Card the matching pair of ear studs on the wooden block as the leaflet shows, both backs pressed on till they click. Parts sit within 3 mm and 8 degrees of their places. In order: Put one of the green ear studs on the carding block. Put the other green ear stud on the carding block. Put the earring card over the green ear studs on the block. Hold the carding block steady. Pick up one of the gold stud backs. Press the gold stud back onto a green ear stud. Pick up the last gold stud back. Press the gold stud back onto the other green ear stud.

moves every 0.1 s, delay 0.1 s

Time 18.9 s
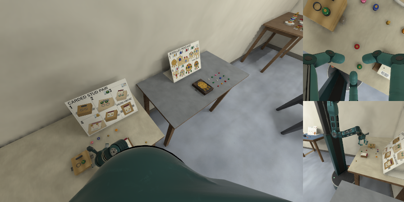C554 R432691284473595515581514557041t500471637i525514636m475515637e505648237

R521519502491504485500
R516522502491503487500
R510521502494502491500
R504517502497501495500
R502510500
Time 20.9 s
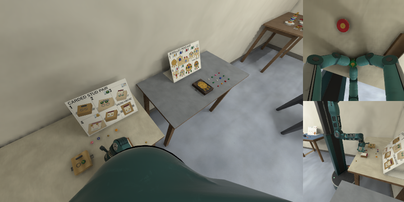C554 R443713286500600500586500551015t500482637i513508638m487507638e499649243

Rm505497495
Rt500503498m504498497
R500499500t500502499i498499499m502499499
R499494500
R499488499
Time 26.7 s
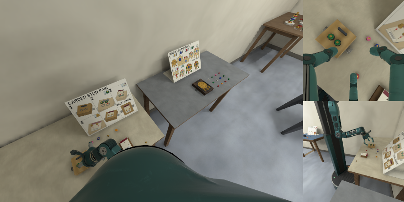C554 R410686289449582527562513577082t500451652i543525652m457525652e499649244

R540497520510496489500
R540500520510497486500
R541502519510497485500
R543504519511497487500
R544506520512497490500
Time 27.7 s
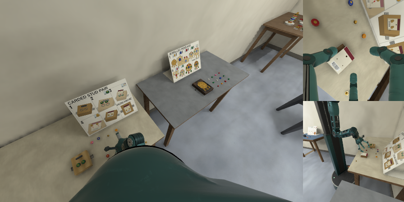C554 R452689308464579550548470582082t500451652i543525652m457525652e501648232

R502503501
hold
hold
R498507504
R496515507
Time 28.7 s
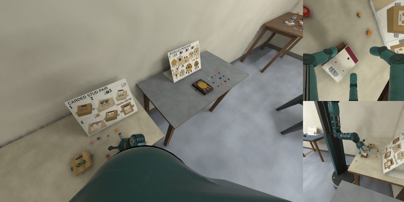C554 R452701312464579550549470582082t500451652i543525652m457525652e500648234

R500502500
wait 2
Rt500503500m502499500
hold
Rt500503500m502499500
Rt500503500m502499500
Rm502499500
Rt500502500m502499500
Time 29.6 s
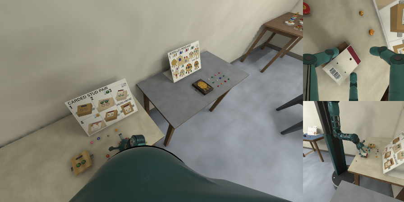C554 R452703312465579550549470582076t500456652i543525652m460523652e500648234

Rt500502500m502499500
Rt500502500m502499500
Rt500502500m502499500
Rt500502500m502499500
Rt500502500m502499500
Rt500502500m502499500
Rt500502500m502499500
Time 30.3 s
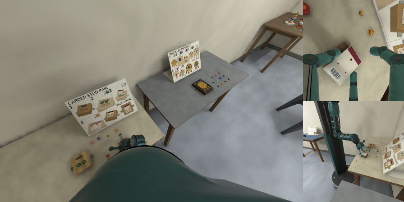C554 R452703312464579550549470582072t500459652i543525652m463522653e500648234

R500496500t500502500m502499500
R499491499t500502500
R495484497t500503500m502499500
R490480495
R482477491t500504499
R474477486
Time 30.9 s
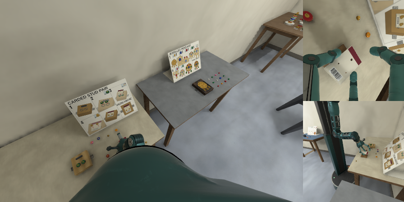C554 R450697311465579550549469582072t500460653i543525652m463522653e501648234

R468480482
R465484481
R463488480
R462491480
R462493480
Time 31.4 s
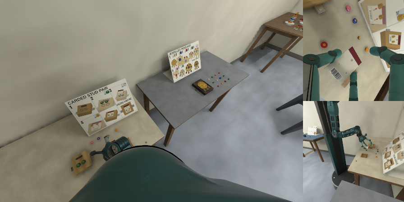C554 R433688302465579551549469582071t500461652i543525652m462522653e504648238

R462496479
R462498479
R462499479
R461501479
R462504479
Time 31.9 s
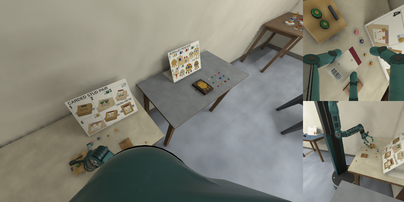C554 R413686291465579551549469582071t500461652i543525652m462522653e498649245

R466507481
R471508484
R481509489
R490508494
R496505498
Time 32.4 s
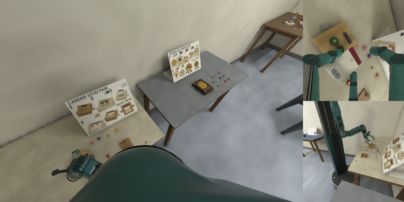C554 R396689282465579551549469582071t500461652i543525652m462522653e488649248

hold
hold
hold
R490503502500499499500
R479506504
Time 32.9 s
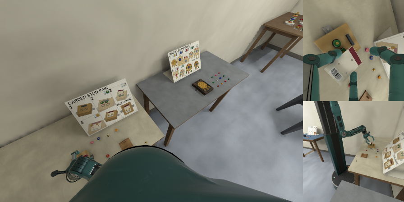C554 R395691281465579550549469582071t500461652i543525652m462522653e487648249

R473509505501499498500
R474511504501499498500
R482509503
R492507502500499500500
hold
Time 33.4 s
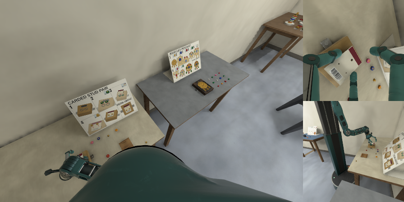C554 R384696283466579551546467582071t500461652i543525652m462522653e476646251

R500501500
hold
hold
R499501500
R500502499501500500500
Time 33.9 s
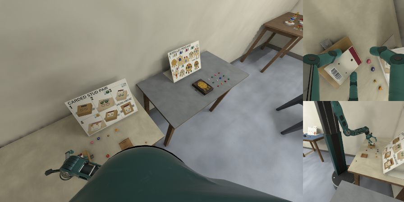C554 R383696284465579551546467583071t500461652i543525652m462522653e475646252

R500504499
R500506500
R500506501
R500505500
R500503500
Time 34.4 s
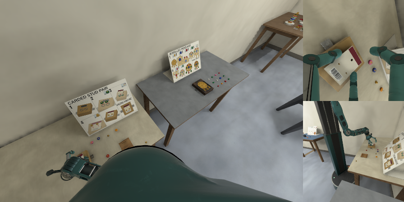C554 R383699284465579551546466582071t500461652i543525652m462522653e475646252

hold
Rm502499500
hold
Rt500496500m498501500
hold
Rm498501500
Rt500496501m498501500
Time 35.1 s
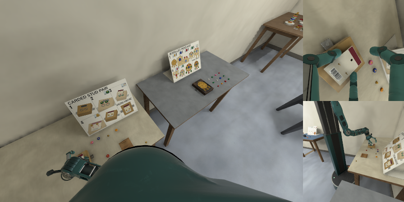C554 R383699284465579551546467582073t500460652i543525652m461522653e474646252

Rm498501500
Rm498501500
Rt500496501m497501500
hold
hold
Rm497501500
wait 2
R501496501t500502493i495497499m505497496
R503490503499500500500t500507489i490494492m510494489
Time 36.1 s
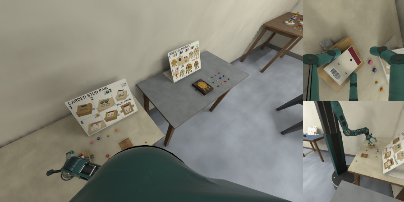C554 R383699284465579551546467582076t500458652i543525652m458524653e474646252

R507482510496500502500t500510485i490494489m510494488
R513479516492500504500t500511490i490494486m510494488
R518481522488501506500i490494491m510494493
R521486526485502509500i491495495m508495496
R523490530486504512500i497498499m503499499
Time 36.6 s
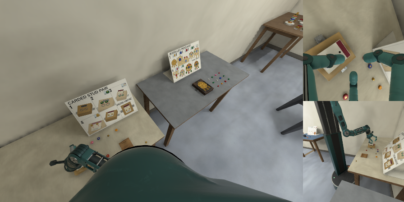C554 R389690291460582540549482586041t500472637i526515637m475514637e479647254

R526493532489506513500t500502500i497498500m502499500
R529497535494508512500t500494503i498499499m502499499
R531500537497510509500t500497501i496498499m504498499
R528503534497511500500t500503498i499499499m501499499
R523505530494511490500i499499499
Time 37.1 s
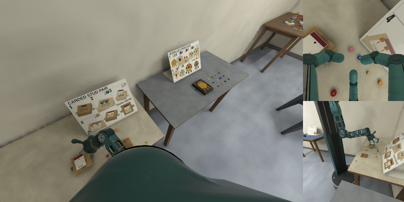C554 R403688309449579534561506579035t500470638i521512636m480512636e488648255

R517507526491510485500
R514508522489508485500t500502500
R512509519488507485500
R512510517487506486500m501500500
R510512515487506486500i501500501m500500501
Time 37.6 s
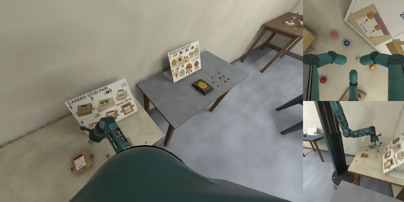C554 R413692320475594524573502568031t500475636i520512635m479512635e482645265

R508514513486505487500
R506515511487504488500
R505516508489503489500
R503516505493502492500
R502513503496501496500
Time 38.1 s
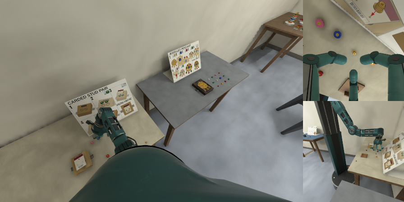C554 R417701325498600502578500562032t500476636i521512636m479512636e472637281

R501507501
hold
hold
R500506500t500503500i498499500m502499500
R500513500t500505500i496498500m504498500
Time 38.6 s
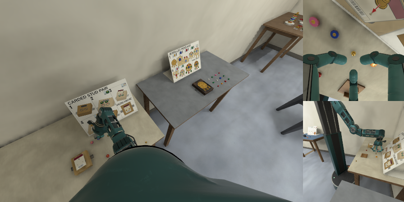C554 R418704326500600500579500562032t500476636i521512636m479512636e470635284

R500518501m504498500
R500519501t500504500i496498500m504498500
R500516500t500503500i496498500m504498500
R500512500t500503500i496498500m504498500
R500506500t500503500i496498500m504497500
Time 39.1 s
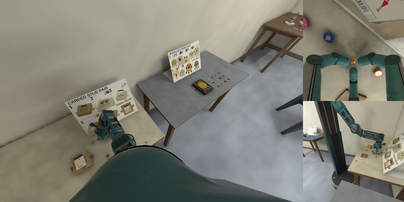C554 R418712326500600500579500562019t500482636i515509636m485509637e468633286

R500502500t500504500i496498500m504497500
Rt500504500i496498500m504497500
Rt500504500i496498500m504497500
Rt500504500i496498500m505497500
Rt500504500i496498500m505497500
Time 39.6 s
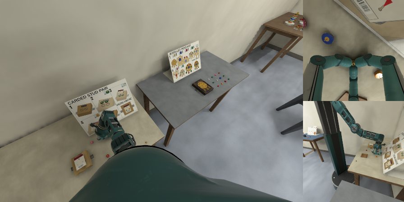C554 R418713326500600500579500562006t500488636i510506637m491505637e468633287

Rt500500499i498499498m502499498
Rt500502497i496498496m504498495
hold
R500496500m504498497
R499489499t500502499
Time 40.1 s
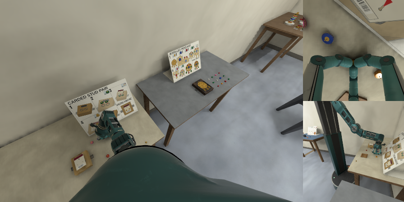C554 R418713326500600500579500562005t500488636i509505636m492505636e468633287

R498482498502499502500
R498477495504498504500
R497474491507495507500
R495473487510492509500
R492475483511490511500
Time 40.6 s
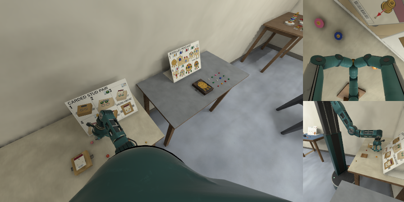C554 R416702324492599508575501566005t500488636i509505636m492505636e472638279

R490478480511490511500
R488481478511490512500
R487484475511489512500
R484486470509488510500
R481488467506487506500
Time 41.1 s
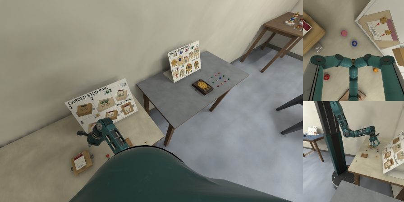C554 R410691313469592524561500579005t500488636i509505636m492505636e481645265

R480491468501487499500
R480495469496487491500
R480498472493488486500
R481500474492489485500
R483503474493490485500
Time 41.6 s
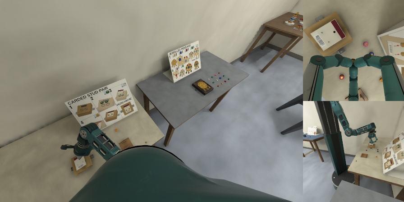C554 R399688296474596514541498591005t500488636i509505636m492505636e475644263

R483506474493490485500
R484509475493491486500
R486512479495493488500
R491515485497495492500
R495514492498498496500
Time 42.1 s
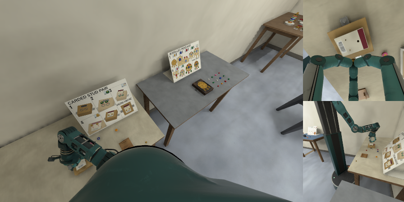C554 R392693283498600501526499597005t500488636i509505636m492505636e457636268

R498508497
hold
hold
R500504500
R499509500
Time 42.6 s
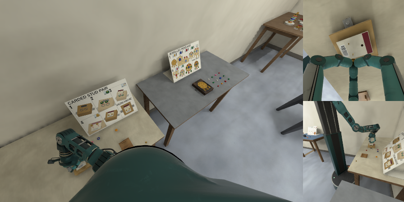C554 R391696282500600500525500597005t500488636i509505636m492505636e454634268

R499511500
R499510499i497497497m503498498
R500509499i497497497m503498498
R500507500i497497497
R500505501i497497497
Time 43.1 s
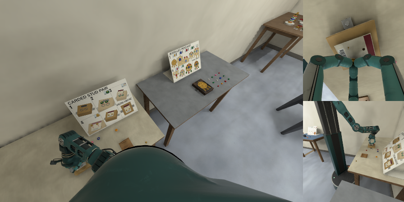C554 R391702281500600500525500597005t500488636i509505636m492505636e453633269

R500504500i497497497
R500502500i497497497
Ri497496497
Rt500503498i497496497
Ri497496497
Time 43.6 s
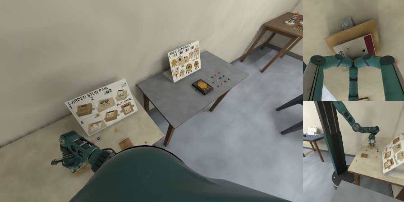C554 R390703281500600500525500597005t500488636i509505636m492505636e453633269

R500501500t500504498i495495496m504496497
R500503500t500504497i494495495m505496496
R500505500t500505497i494495495m505496496
R500508500i493494495m506495496
R500510500i493494494m507495495
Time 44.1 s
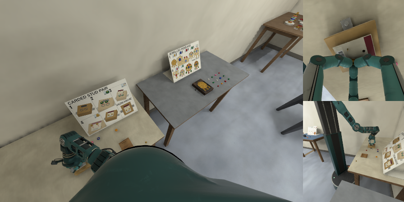C554 R390703282499600500525500597005t500488635i509505636m492505635e452633269

R501511500t500506496i492493493m507495495
R501512500t500507496m509495493
hold
Ri489494493m511494493
hold
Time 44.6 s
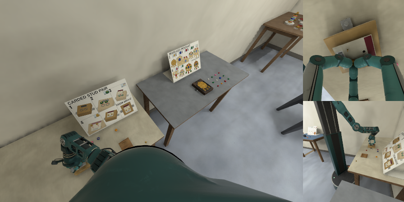C554 R389704282499600500525500597005t500488634i509505634m491505634e451633270

Rt500509496i488493492m512493493
hold
Rt500510495i487492491m513492491
R500510500
R501506500i486492490m514492490
R501501500t500511494i485491489m515491489
R500499500
R500498500t500512492i484491486m516491486
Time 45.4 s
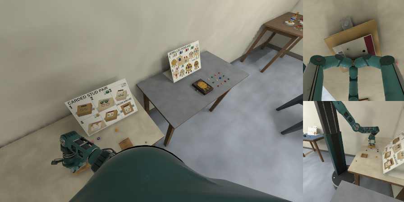C554 R390703281499600500525500597005t500488635i509505636m492505635e453633269

hold
Rt500513490i483490484m517490484
R500499500
Rt500514490i482489483m518489483
Rt500514489i481489482m519489482
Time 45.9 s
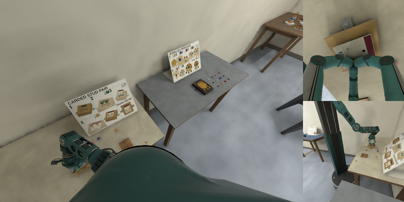C554 R390702281500600500525500597004t500488636i509505636m492505636e453633269

hold
hold
R501501500t500508494i488493490m512493490
Rt500501499i499499499m501499499
R501496500t500499500i501500500m499500500
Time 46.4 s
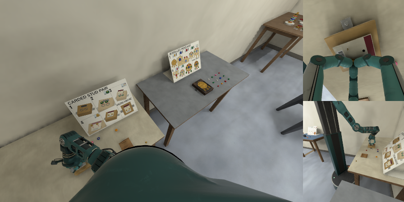C554 R391703281500600500525500597004t500488636i509505636m492505636e453633269

R502488501t500498500i502501500m498501500
R507480503500501501500t500497500i502501500
R514476506501503502500t500494500i506503500m493504500
R522476508501507505500t500489501i510506500m489506500
R528479510502510507500m490506500
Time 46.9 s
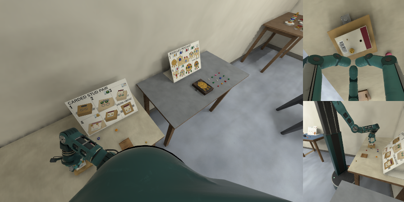C554 R396693284495600501530500595018t500481636i515509636m486508636e461638267

R531483510503513508500i506504500
R531486511503515509500
R531489511502516509500
R531491511502517509500
R532492511502517508500
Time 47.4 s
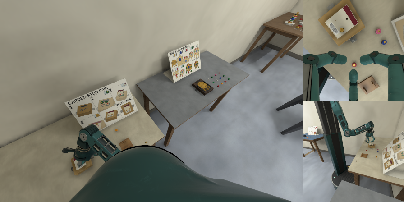C554 R410685289482598508552503586032t500475637i521512636m479512636e477645261

R533493511502517508500
R533495511503516509500
R533496511503516509500
R533497511503517508500
R534498512502517507500
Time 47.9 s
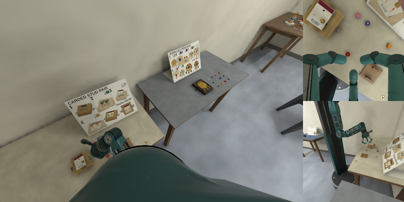C554 R429682296469593520576511564032t500475637i521512636m479512636e498649245

R535499512501518505500
R535500512500518503500
R535501512498518500500
R535502512496518497500
R534502512494518495500
